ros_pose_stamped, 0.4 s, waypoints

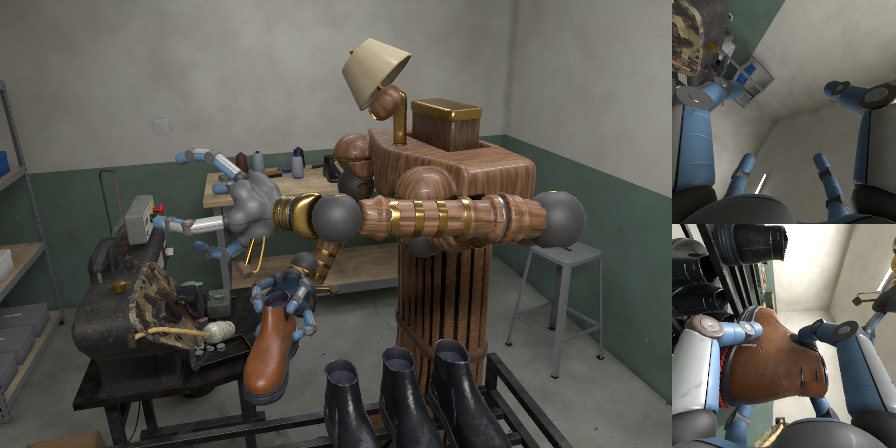R 510 355 1203, 47 88 1, 64 -35 68, 82, tips 0 -55 177, 43 -2 177, -4 47 177, -55 5 178. L 660 440 1527, 75 -66 -1, 66 75 -4, 150, tips 0 85 179, 85 0 179, 0 -85 179, -85 0 179. Base. Camera 703 1384 1823, -30 -89 -36, -94 33 -4
right_pose: {position: {x: 0.5096, y: 0.3555, z: 1.2031}, orientation: {x: -0.429, y: -0.557, z: -0.701, w: 0.116}}
right_gripper: {position: 0.0819}
right_thumb: {thumb_x: 0.0000, thumb_y: -0.0549, thumb_z: 0.1775}
right_index: {index_x: 0.0426, index_y: -0.0024, index_z: 0.1772}
right_middle: {middle_x: -0.0043, middle_y: 0.0466, middle_z: 0.1774}
right_ring: {ring_x: -0.0545, ring_y: 0.0047, ring_z: 0.1776}
left_pose: {position: {x: 0.6604, y: 0.4395, z: 1.5266}, orientation: {x: 0.239, y: 0.669, z: -0.263, w: 0.653}}
left_gripper: {position: 0.1503}
left_thumb: {thumb_x: 0.0000, thumb_y: 0.0851, thumb_z: 0.1787}
left_index: {index_x: 0.0846, index_y: -0.0004, index_z: 0.1791}
left_middle: {middle_x: 0.0001, middle_y: -0.0848, middle_z: 0.1786}
left_ring: {ring_x: -0.0849, ring_y: 0.0003, ring_z: 0.1789}
base: {forward: 0.0000, left: 0.0000, turn_left: 0.000}

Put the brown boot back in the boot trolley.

right_pose: {position: {x: 0.5280, y: 0.3951, z: 1.2040}, orientation: {x: -0.415, y: -0.565, z: -0.700, w: 0.136}}
right_gripper: {position: 0.0665}
right_thumb: {thumb_x: -0.0010, thumb_y: -0.0251, thumb_z: 0.1658}
right_index: {index_x: 0.0077, index_y: 0.0199, index_z: 0.1582}
right_middle: {middle_x: 0.0187, middle_y: 0.0095, middle_z: 0.1583}
right_ring: {ring_x: -0.0205, ring_y: -0.0212, ring_z: 0.1627}
left_pose: {position: {x: 0.6610, y: 0.4392, z: 1.5265}, orientation: {x: 0.238, y: 0.669, z: -0.263, w: 0.653}}
left_gripper: {position: 0.1502}
left_thumb: {thumb_x: 0.0000, thumb_y: 0.0853, thumb_z: 0.1787}
left_index: {index_x: 0.0846, index_y: -0.0005, index_z: 0.1791}
left_middle: {middle_x: 0.0002, middle_y: -0.0851, middle_z: 0.1785}
